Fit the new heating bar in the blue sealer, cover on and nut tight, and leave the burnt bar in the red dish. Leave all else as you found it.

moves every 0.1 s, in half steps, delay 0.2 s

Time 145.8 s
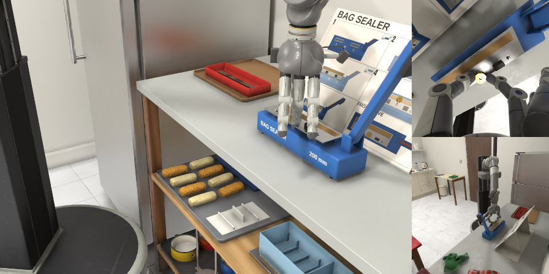C527 R555617499500600500480500402020t500478676i530622659m500521677r470621660e482491534

R500498500500558500500t500528486i500492506m500458477r500492506
R500498500500558500500t500528487i500492506r500492505
R500498500500556500500i500492505r500492505
R500498502500556500500i500492505r500492505
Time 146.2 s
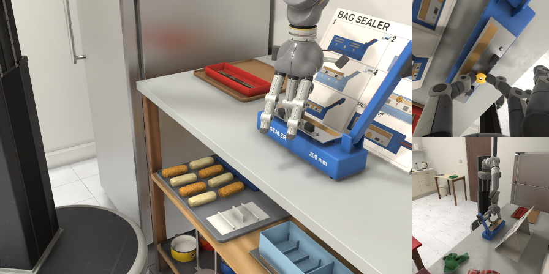C527 R555617499500600500441500419018t500479675i530612667m500521677r470611667e483492538

R500498502500558500500i500492505r500492505
R498498502500558500500i500492505r500492505
R498498502500558500500i500493504r500492504
R498498502500558500500
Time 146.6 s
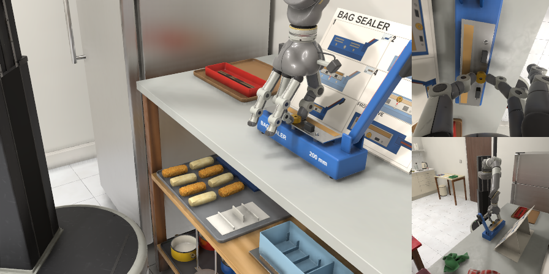C527 R555617499500600500412500452018t500479675i530603673m500521677r470601673e484493541

R498498502500556498500
R498498502500554498500i500498501r500498501
R498498502500534500500
hold
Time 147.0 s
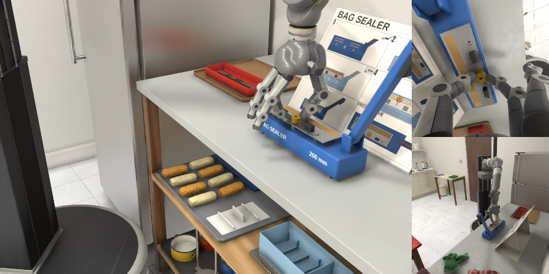C527 R555617499500600500400500493018t500479675i530598675m500520677r470596676e485494544

hold
hold
R500500500
R500500500500500500500
hold
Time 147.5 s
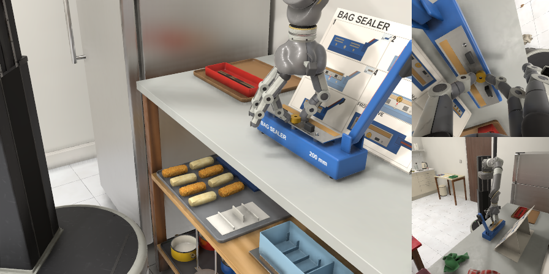C527 R555617499500600500400500498018t500479675i530597676m500521677r470595676e485495545

hold
Rt500516494m500475490
Rt500501500m500497500
Rt500499500m500501500
Rt500498500m500502500
R500500500t500497499m500503499
Rt500492500i500506497m500506500r500507497
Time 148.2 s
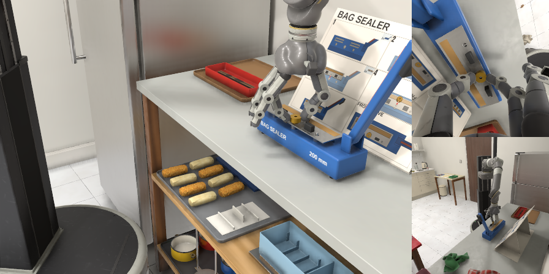C527 R555617499500600500400500497023t500477676i530597676m500523678r470595676e485495545

Rt500481500i500516491m500516500r500517491
Rt500478500i500520487m500520500r500519489
Rt500483500i500516488m500516500r500515490
Ri500509492r500512491
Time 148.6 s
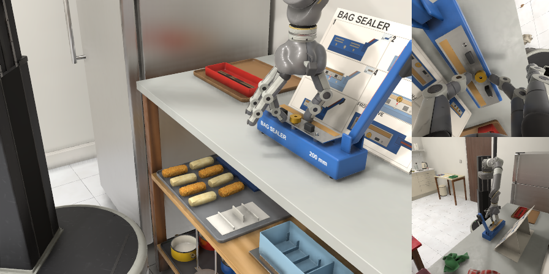C527 R555617499500600500400500498052t500462676i530612667m500537678r470610669e485495545

Ri500508493r500510492
Rr500507494
Ri500508494
Ri500507494
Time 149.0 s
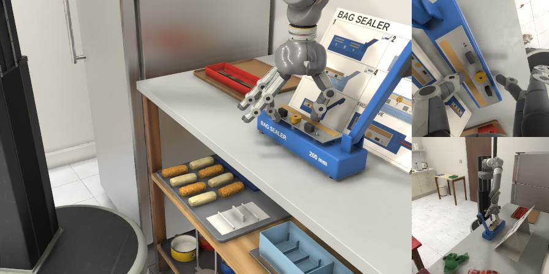C527 R555617499500600500400500498069t500453675i530617664m500545678r470623659e485495545

Ri500505496r500502498
Ri500503497r500503497
R498492500
R498478500i500502498
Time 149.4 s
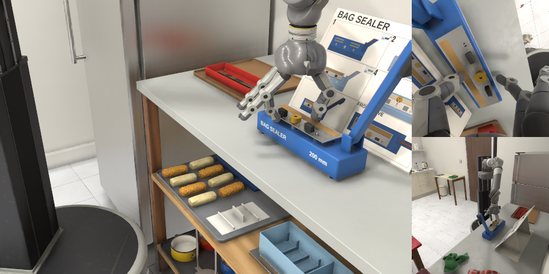C527 R555617499500600500400500498069t500453675i530623658m500545678r470622659e485495545

R492458496i500505496
R475438489
R451432477i500502498
R424446468
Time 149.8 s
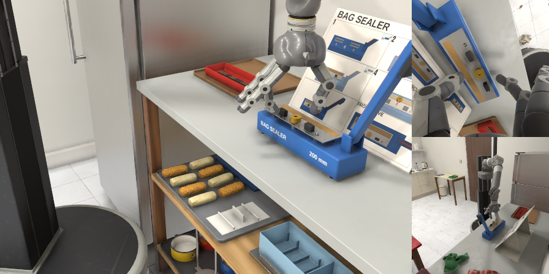C527 R552608498500600499400500498069t500453675i530624657m500545678r470622659e483486546

R408462461
R404466457
R406466457
R410466459502500502500
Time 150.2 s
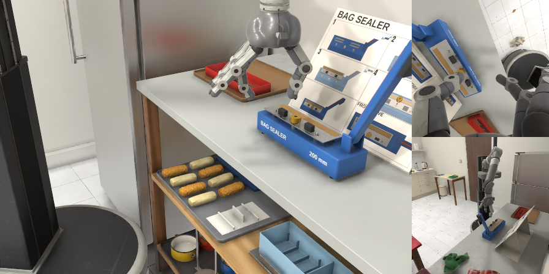C527 R533598490501600499400501497069t500453675i530625657m500545678r470622659e477468544

R424472466
R447482477
R471490486
hold
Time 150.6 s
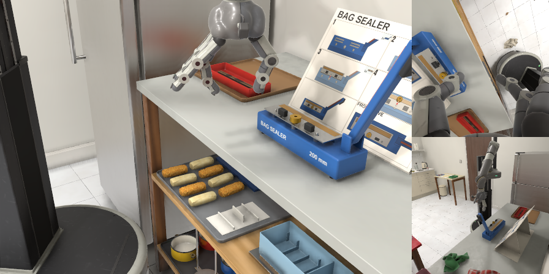C527 R517592482501600500400501497069t500453675i530625657m500545678r470622659e470457540

hold
hold
hold
hold
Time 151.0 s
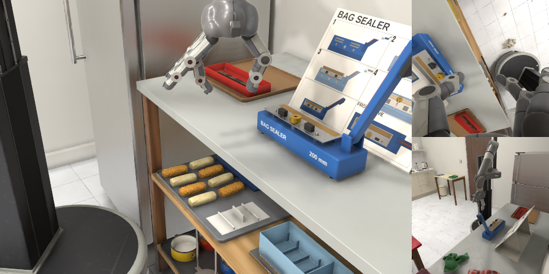C527 R515592482500600500400500497069t500453675i530625657m500545678r470622659e470457539

hold
hold
hold
hold
